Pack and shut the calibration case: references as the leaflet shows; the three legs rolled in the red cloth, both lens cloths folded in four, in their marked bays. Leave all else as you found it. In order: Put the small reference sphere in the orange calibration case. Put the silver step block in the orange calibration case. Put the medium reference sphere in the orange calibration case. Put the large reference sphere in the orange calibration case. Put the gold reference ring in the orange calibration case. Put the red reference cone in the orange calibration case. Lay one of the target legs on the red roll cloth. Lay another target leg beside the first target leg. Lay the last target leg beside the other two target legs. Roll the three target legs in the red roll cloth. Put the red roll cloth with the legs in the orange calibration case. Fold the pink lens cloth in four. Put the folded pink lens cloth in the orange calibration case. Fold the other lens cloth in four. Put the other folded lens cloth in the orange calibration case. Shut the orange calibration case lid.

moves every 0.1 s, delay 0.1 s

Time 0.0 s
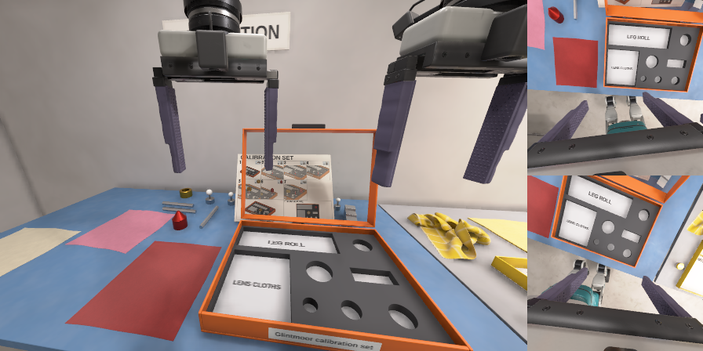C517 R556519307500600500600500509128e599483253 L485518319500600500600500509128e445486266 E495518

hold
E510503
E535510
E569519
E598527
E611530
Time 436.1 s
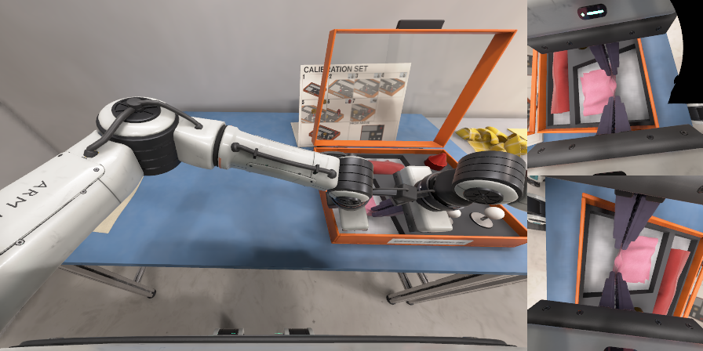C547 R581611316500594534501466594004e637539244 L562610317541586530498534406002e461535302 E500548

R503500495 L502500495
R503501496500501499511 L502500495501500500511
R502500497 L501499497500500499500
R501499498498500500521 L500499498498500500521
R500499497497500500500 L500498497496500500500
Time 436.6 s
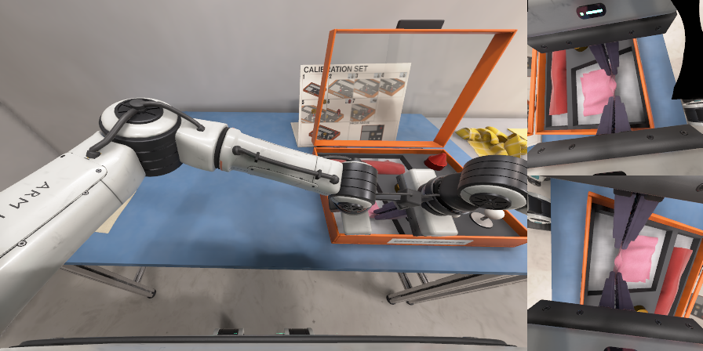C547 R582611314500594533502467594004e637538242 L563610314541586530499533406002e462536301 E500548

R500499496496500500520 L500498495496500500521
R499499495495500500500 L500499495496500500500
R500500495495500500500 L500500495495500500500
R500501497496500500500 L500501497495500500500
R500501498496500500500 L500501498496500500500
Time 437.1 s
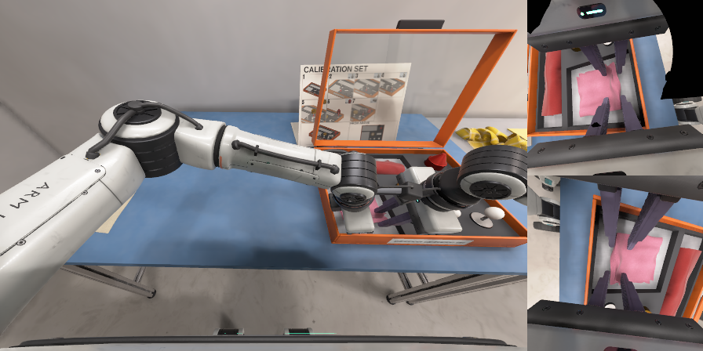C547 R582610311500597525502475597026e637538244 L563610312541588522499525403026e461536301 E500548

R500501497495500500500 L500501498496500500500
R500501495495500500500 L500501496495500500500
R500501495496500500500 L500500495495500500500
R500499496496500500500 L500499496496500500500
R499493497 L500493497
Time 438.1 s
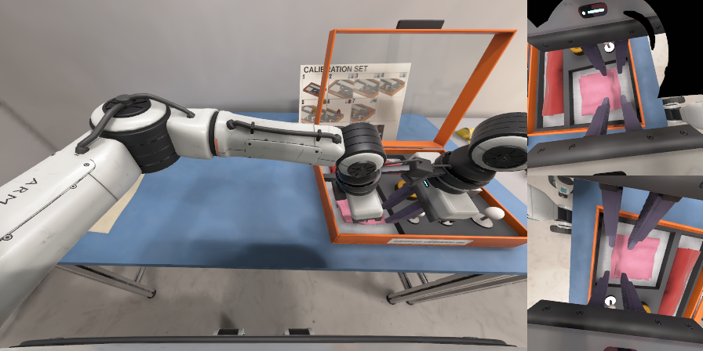C547 R582601311500599516502484599026e636537247 L562600311541590514499516401026e460535302 E500548

R493475511498500500500 L493474511499500500500e494486501
R492478510 L492478510498500500500e493488501
R495487506499500500500 L495487506
L499496502
hold
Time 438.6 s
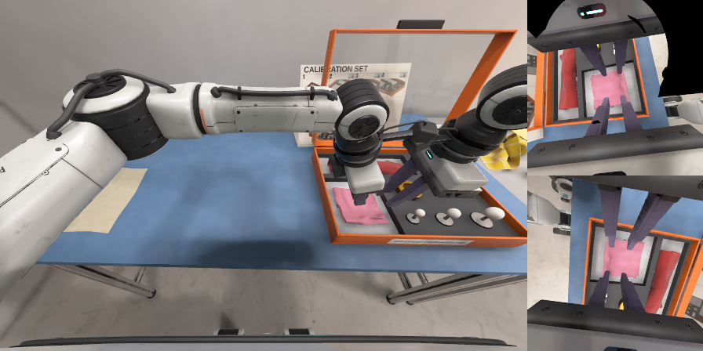C547 R579590315500599514502486599026e634535255 L560590315541590512499514401026e457529302 E500548

hold
hold
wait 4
L492499501499500502503
L482499502498500503507
L473498503497500504500
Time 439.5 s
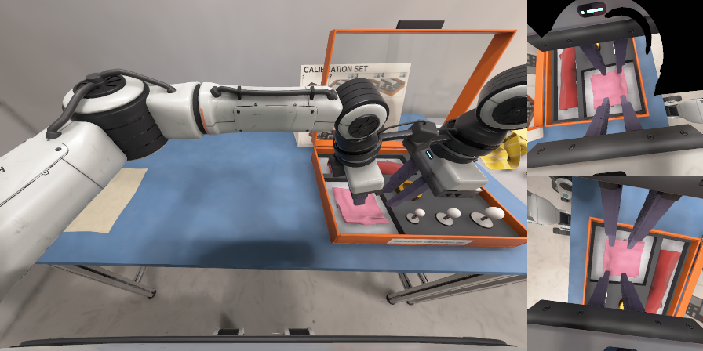C547 R579591315500599514502486599026e633535255 L558590316540591512498514401026e456529302 E500548

R499500500 L465497504497499506513
L459496505496499507500
L455496505495500508506e474492501
L453497505496500508500
L453497505496500508506
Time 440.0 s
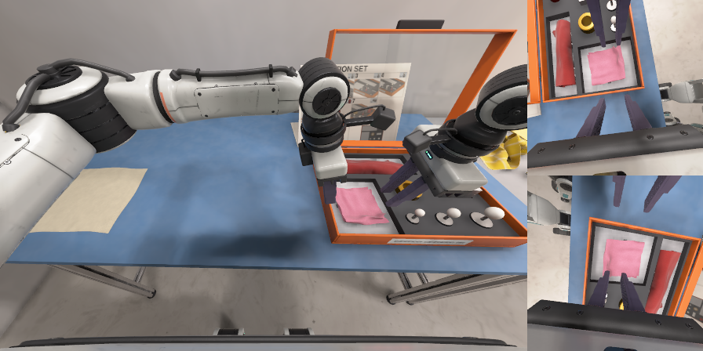C547 R579591315500599514502486599026e633535255 L538588318530595506498507400045e444527304 E500548

L453498505496499507500
L453499506497499506507
L454501505498500506500e469495495
L454502505499500505507
L454502506499500504500
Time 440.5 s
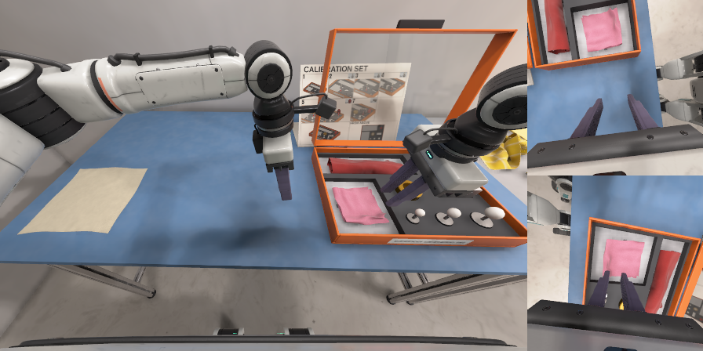C547 R579590315500599514502486599026e634535255 L512587321518598501499501400058e427525302 E500548

L454502506499500504506
L454502506499500504500
L455503506499500504507
L454503506e470499486
L454503505500500503507
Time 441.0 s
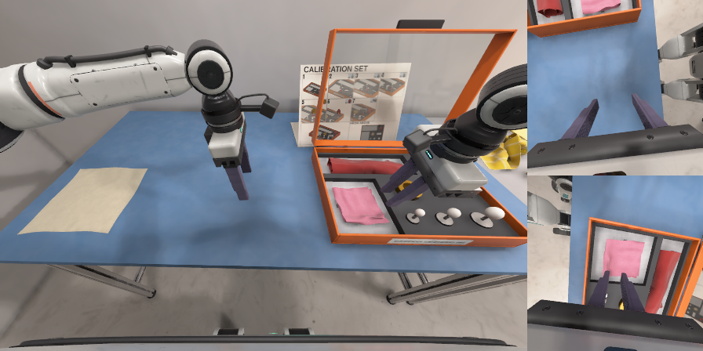C547 R579591315500599514502486599026e633535255 L487588324512599500499500400078e409526297 E500548

L454503505500500503500
L455504506500500503507
L455504506500500503500
L455503506500500503506
L454503506500500503500e479500482
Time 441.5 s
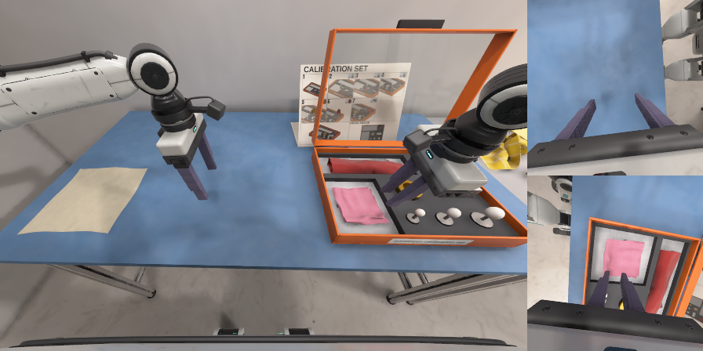C547 R579590315500599514502486599026e633535255 L461590327507600500498500400092e393527287 E500548

L454504506500500503507e480498481
L455504506500500503500
L455505505500500503506
L455506505500500503500
L455507505500499502505
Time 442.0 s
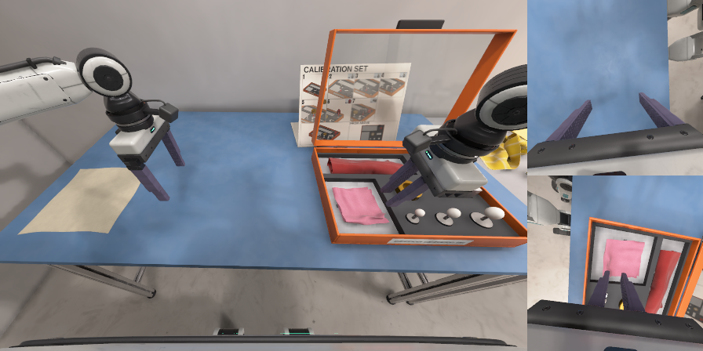C547 R579591315500599514502486599026e633535255 L436593330503600500498500400111e382529277 E500548

L455508505500499502500
L456510505500500501505
L457512505
L457513505500500501504e491501485
L457514505
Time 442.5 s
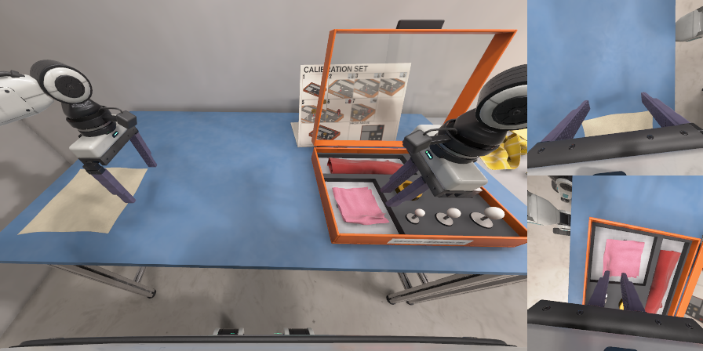C547 R579591315500599514502486599026e633535255 L411598333501600500499500400121e375532267 E500548

L458515504501500501503
R500500500 L464519503
L473521502
L484521501
L491517501
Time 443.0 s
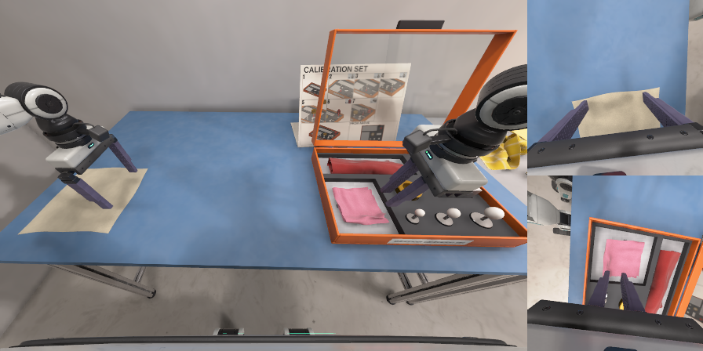C547 R579591315500599514502486599026e634535255 L392606335500600500498500400128e372535262 E500548

L496509501
L499503500500500500500
hold
hold
hold
hold
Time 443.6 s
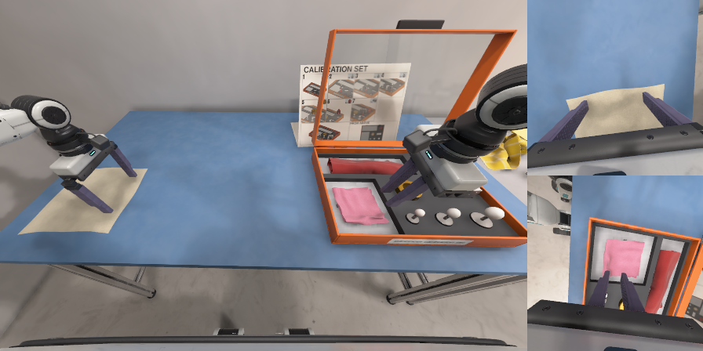C547 R579591315500599514502486599026e633535255 L389612335500600500498500400128e372536262 E500548

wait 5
L500505500
L500511500
L500513500
L500511500
L500507500
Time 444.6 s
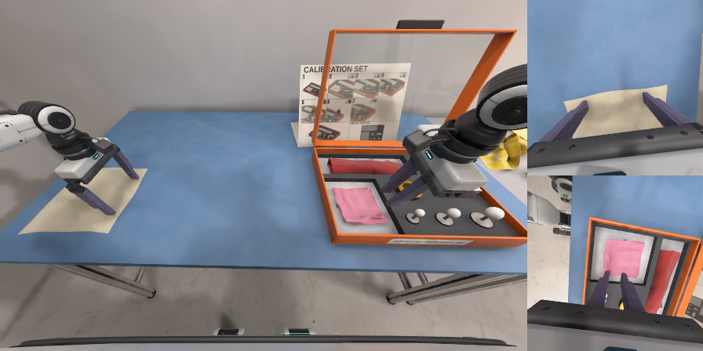C547 R579591315500599514502486599026e633535255 L389616335500600500498500400128e372537262 E500548

hold
hold
L506501499
L513501497
L520501496
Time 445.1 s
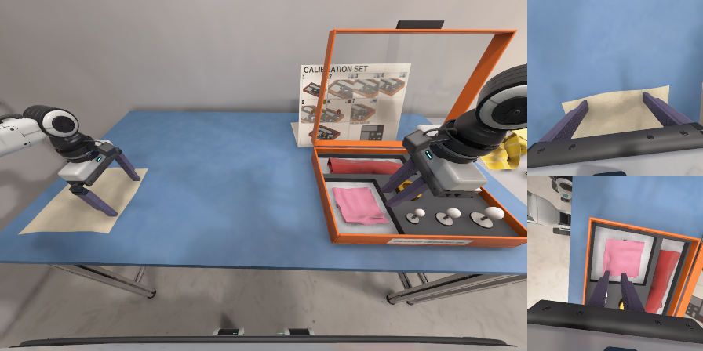C547 R579591315500599514502486599026e633535255 L390617335500600500499500400128e372538263 E500548

L526501496
L531501496e503497506
L534501495
L535501494
L534501494
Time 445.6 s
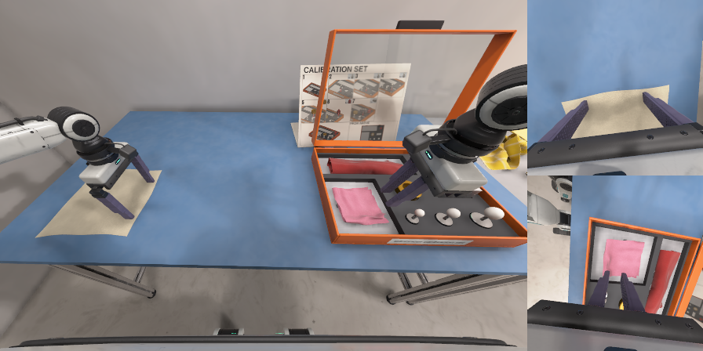C547 R579591315500599514502486599026e633535255 L404617333500600500498500400128e373537265 E500548

L535501494
L535501495
L535501495
L535501495e511497516
Re500499500 L535501496e512499516
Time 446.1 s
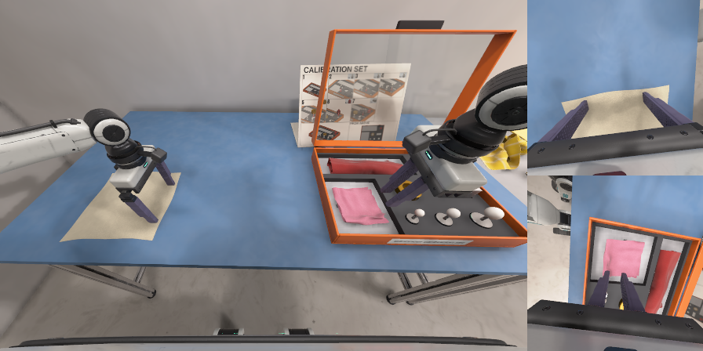C547 R579591315500599514502486599026e633535255 L423617330500600500498500400128e377538271 E500548

L536501496e513502516
L535501496e514500517
Re500501500 L535501496
L535501497
L535501498
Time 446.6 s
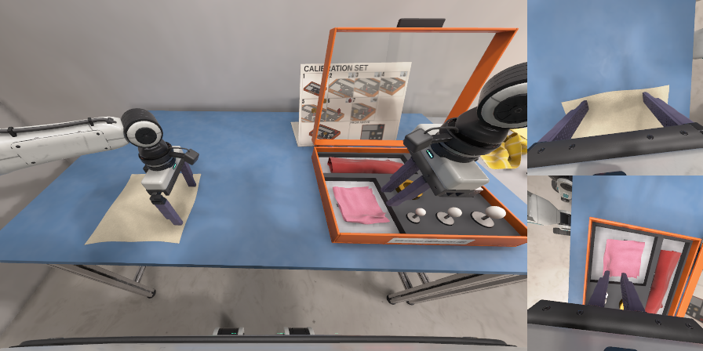C547 R579590315500599514502486599026e633534255 L442617327500600500498500400128e385536281 E500548

L535501497
L535501498
L535501498
L535501498
L535501499
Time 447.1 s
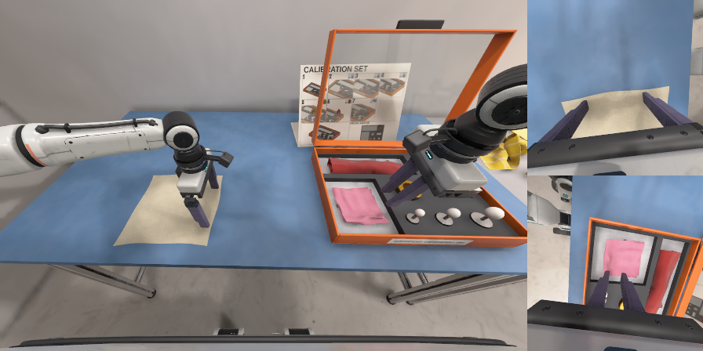C547 R579591315500599514502486599026e633534255 L459617326500600500498500400128e396538291 E500548

L535501499
L534501499
L534501499
L535501499
L535501499e529501510
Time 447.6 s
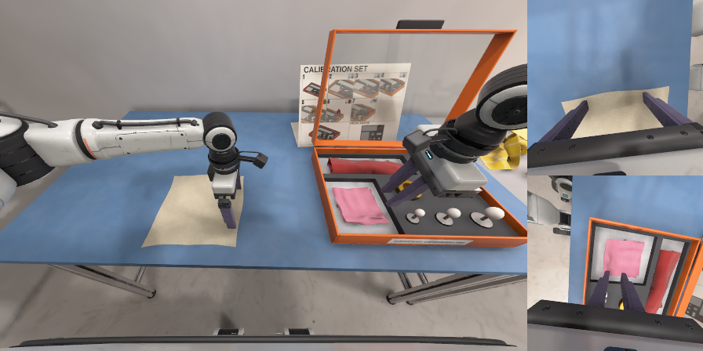C547 R579591315500599514502486599026e633534255 L481617326500600500498500400128e411540299 E500548

L535501499e530499509
L535501499
L535501499
L535501499
L535501500
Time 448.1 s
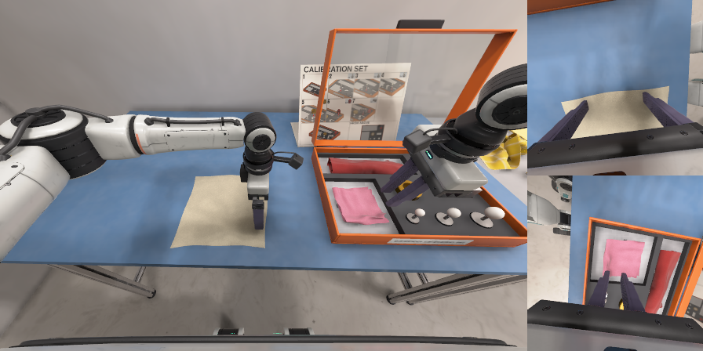C547 R579590315500599514502486599026e633534255 L500617325500600500499500400128e429540303 E500548

L535501500
L535501500
L534501500e535499499
L532501500
L528501500
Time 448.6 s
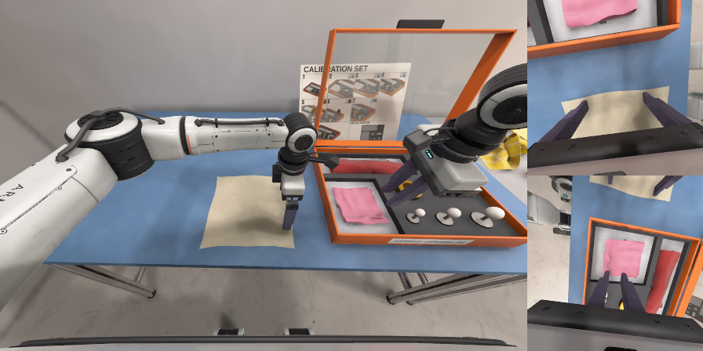C547 R579590315500599514502486599026e633534256 L519617325500600500499500400128e448541304 E500548

L522501500
L515501500
L508501500
hold
hold
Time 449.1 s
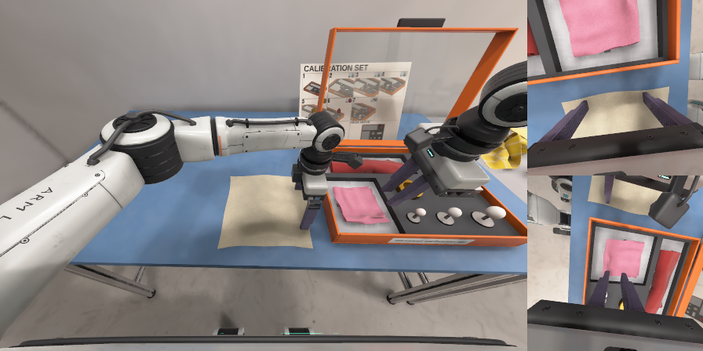C547 R579590315500599514502486599026e633534256 L530616324500600500498500400128e458541302 E500548

hold
R498500497498502500500 L498495501500500500496
R494499494495504500503e497496508 L496490502500501500490
R489498492493507501500e494494513 L493486506500504500487
R486498489492510501504 L491485509500508500477
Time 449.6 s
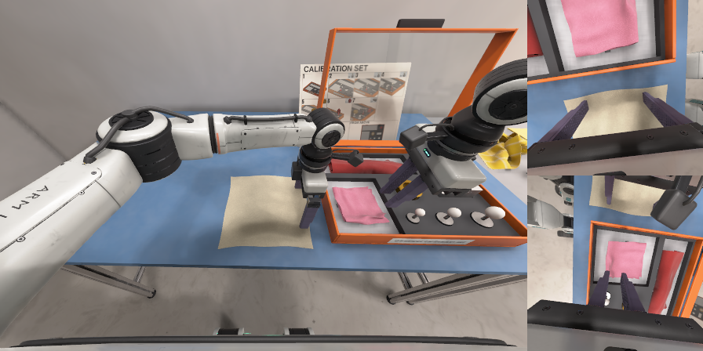C547 R577590313500600509506491599026e633534257 L529614325500600500497500400127e458540302 E500548

R480500488493514501500 L489488511500513500500
R474501489496516501500 L486491513500516500490
R471503489498517500500 L485493513500517500500
R471504490499517500500 L486494513500517500491
R471504491499518501500 L487495513500517500500
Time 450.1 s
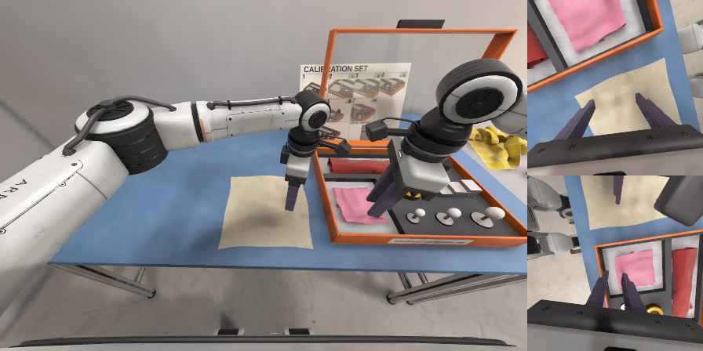C547 R564591307501600501534499594030e628533267 L522608331500600500470500405086e453537303 E500548

R470504491499518501500 L487495513500517500491
R470504491500517500500 L487495513500517500500
R470505492500517500500 L487496513500517500492
R470506493500518501500 L488497512500517500500e494495501
R470506494500518501500 L490498511501517500493
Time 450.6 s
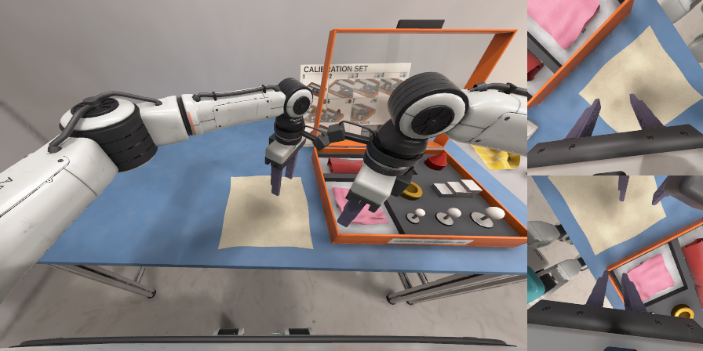C547 R547593302500600500563500577030e619533278 L515606338500600499441500420069e448537304 E500548

R469507495500518501500 L491499511501517500500
R469508497500518500503e474499522 L491500510500517500494
R469509498500518500500e473499521 L491501509500517500500
R469509498500517501500e475503518 L492502509500517500493
R469510499500517501500e473504517 L493503509500517501500
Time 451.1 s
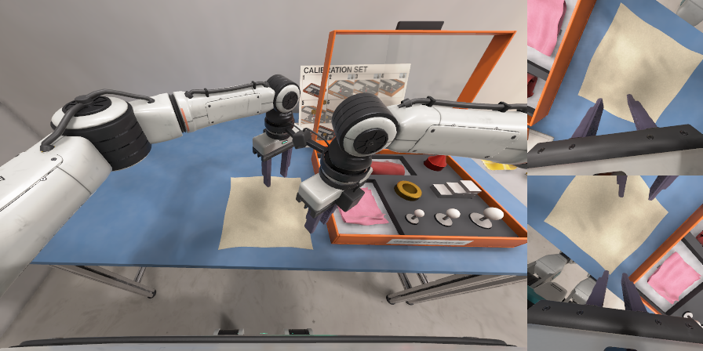C547 R530598300501600500586499552030e606534291 L510607344501600500418500443049e446536304 E500548

R469511500500518501500 L494503509500517500494
R469510500500518501500 L494502509501517500500
R469511499500517501500 L493503509501517500494
R470514499500517500500 L494504508500518500500
R473517500500516500500 L494506508500517500500
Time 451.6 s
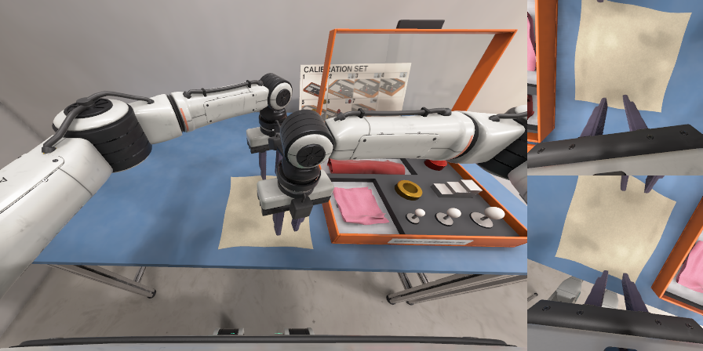C547 R513604300500600500598500520033e590536299 L506608349500600500404500474037e446537304 E500548

R479519500500513501500 L495510506500515500500
R485521500500510501500 L497514504500514500497
R490518500501507501500 L498514503500511500500
R494513501501504501500 L499513502501508500500
R497510501500502500500 L500511501
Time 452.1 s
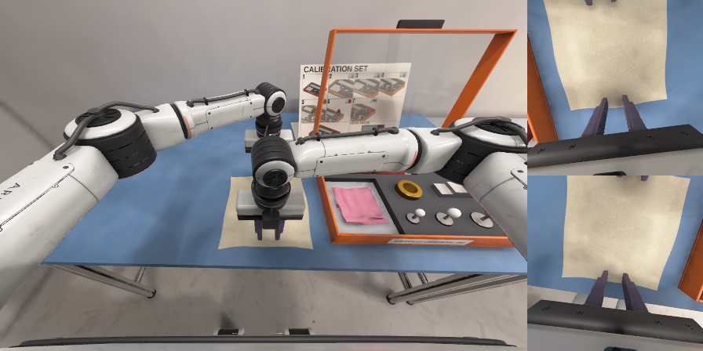C547 R504614300500600500600500500033e579543302 L504614351500600500400500499034e446540304 E500548

R499508501 L500508500500501500500
R500506500 L500505500
R500504500 L500504500
hold
hold
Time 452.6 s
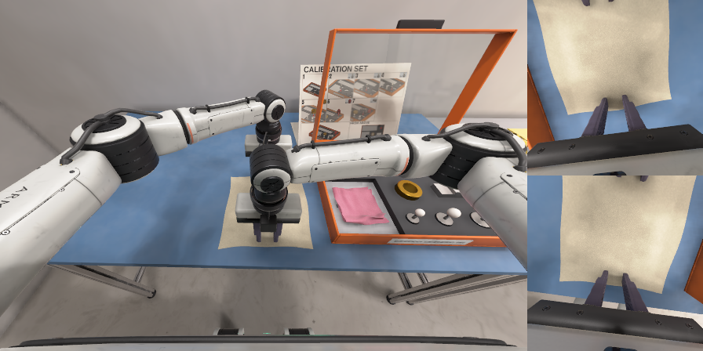C547 R503617300500600500600500499033e578545302 L504617351500600500400500502034e446543304 E500548

R500501500500500500494 L500501500500500500494
hold
hold
hold
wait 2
R500501500500500500494 L500501501500500500494
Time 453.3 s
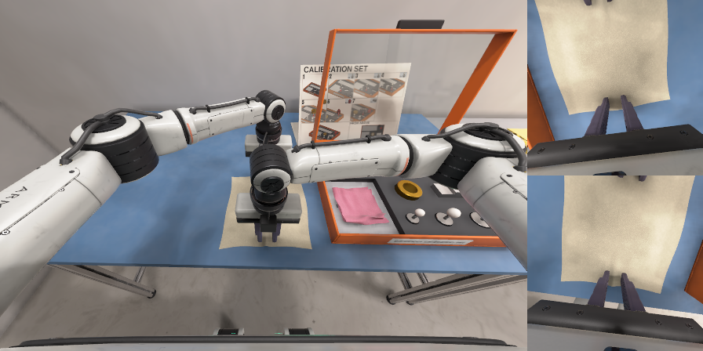C547 R503617300500600500600500499027e578545302 L504617351500600500400500502028e446543304 E500548

hold
L500501500
R500501500500500500495 L500501500500500500495
hold
hold
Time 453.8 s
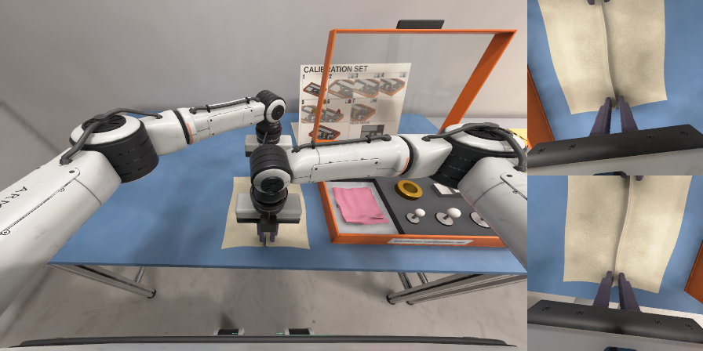C547 R503617300500600500600500499017e578545302 L504617352500600500400500502017e446543304 E500548

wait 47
R500501500500500500494 L500501500500500500494
hold
hold
hold
hold
hold
R501501500500500500497 L500502500500500500497
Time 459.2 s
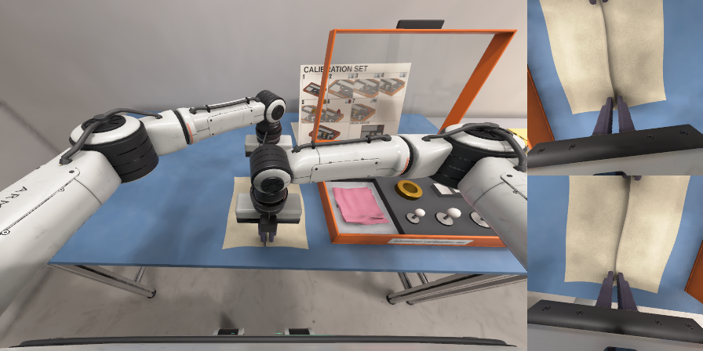C547 R503617300500600500600500499011e578545302 L504617352500600500400500502011e446543304 E500548

L500502500500500500497
L500502500499500500497
hold
hold
hold
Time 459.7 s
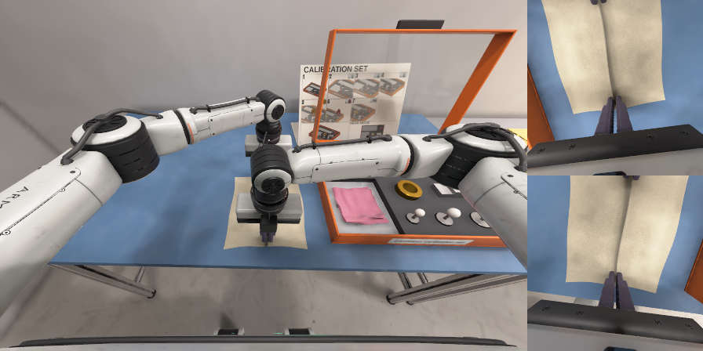C547 R503617300500600500600500499005e578545302 L504617352500600500400500502002e447543304 E500548

R500501500500500500495
hold
hold
hold
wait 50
R500497500 L500497500e499495500
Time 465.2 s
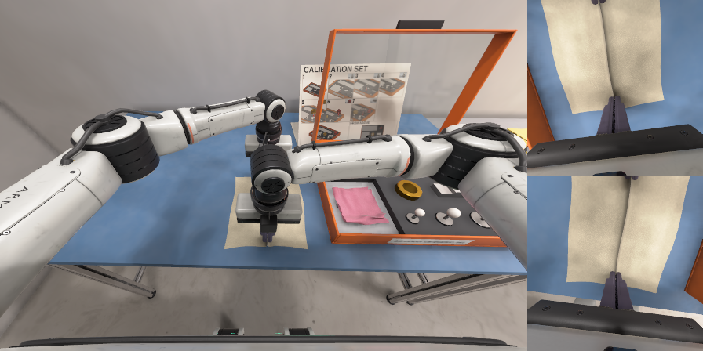C547 R503617300500600500600500499002e578545302 L504617352500600500400500502002e447543304 E500548

R501492500 L500492500e498492500
R501486500 L501486500500499500500
R501481500 L501481500
R501477499 L502478500
R502476499e501483501 L502476499
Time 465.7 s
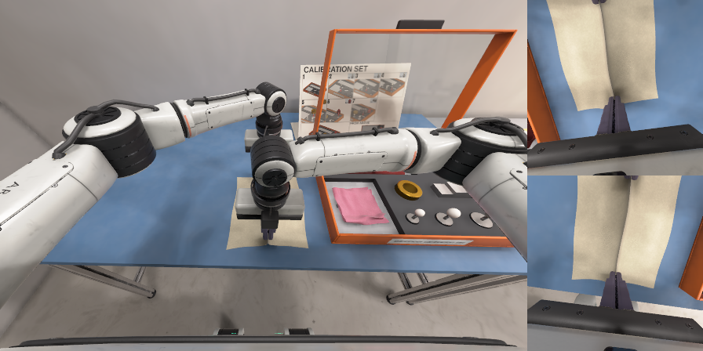C547 R504612300500600500600500499002e579542302 L504612351500600500400500501002e446539304 E500548

R503476499 L504475499e502485499
R505476498e504488500 L505475499
R506476498 L507476499
R508478498 L509479498
R509477499 L510477499
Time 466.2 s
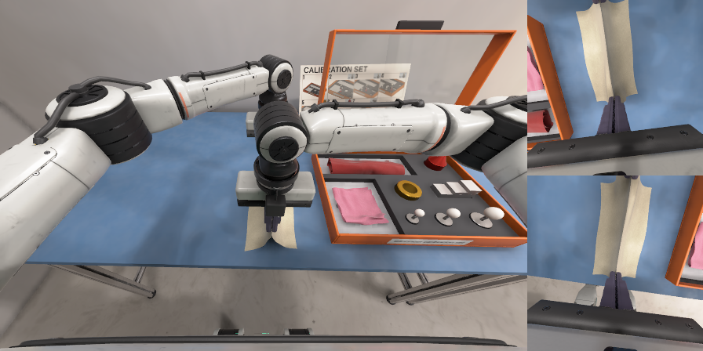C547 R506598299500600500600500499002e581535302 L507598351500600500400500501002e448532304 E500548

R511479498 L511478499
R514484498 L514484498
R516488499 L516489499
R514493499 L514493500
R510495500 L510495500
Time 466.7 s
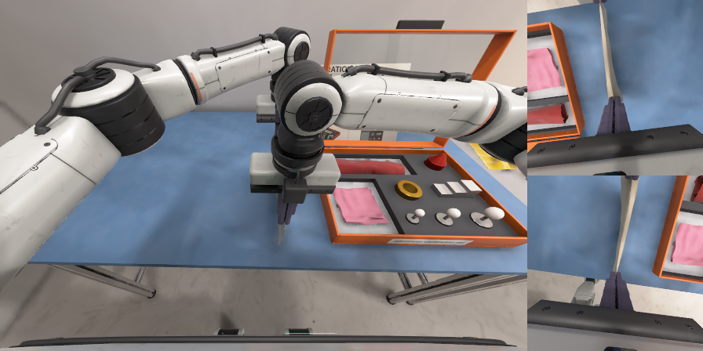C547 R513588299500600500600500499002e588530300 L514588350500600499400500501002e456527302 E500548

L505497500501501500500
R501499500
hold
hold
hold
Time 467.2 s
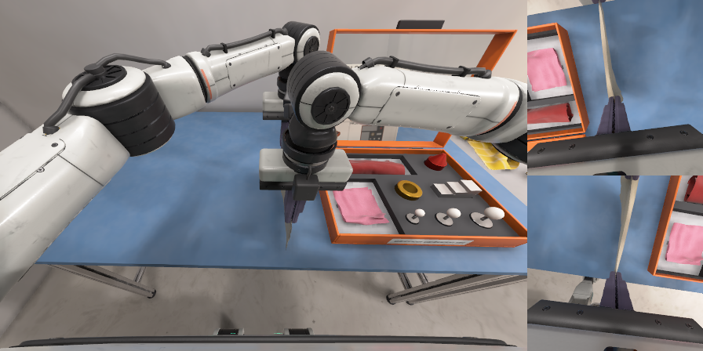C547 R515587298500600500600500499002e590529299 L516587350500600500400500502002e459527301 E500548

hold
hold
hold
hold
hold
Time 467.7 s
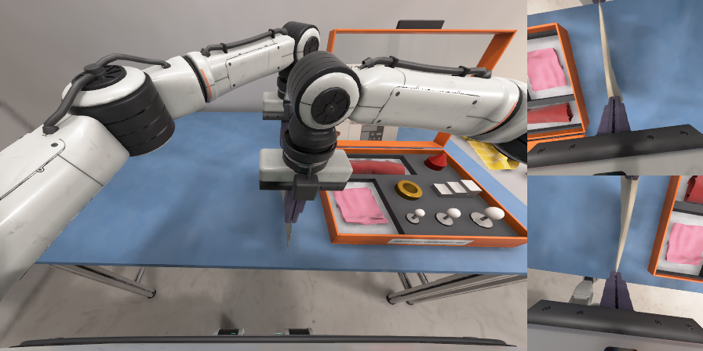C547 R515587299500600500600500499002e590529299 L516587350500600500400500502002e459527301 E500548

hold
hold
hold
hold
hold
